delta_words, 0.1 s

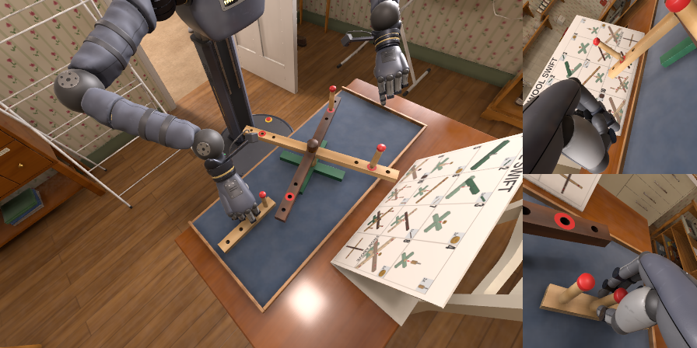R -115 593 245, 2 100 -4, 49 -5 -87, 8, tips 15 33 124, 24 56 126, 6 55 126, -10 40 61, -21 39 55. L 288 518 536, 19 92 -34, 21 30 93, 0, tips 21 -44 80, 18 -48 124, 6 -44 75, -10 -40 67, -22 -39 60. Base. Camera 659, -12 85 52, 99 14 0

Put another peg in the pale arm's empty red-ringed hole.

R up 3 close 8t501507498i499497499m500497498r500501498l500501499 L right 0t500500500i499500500m500501500r500500500l500500500 B500500500
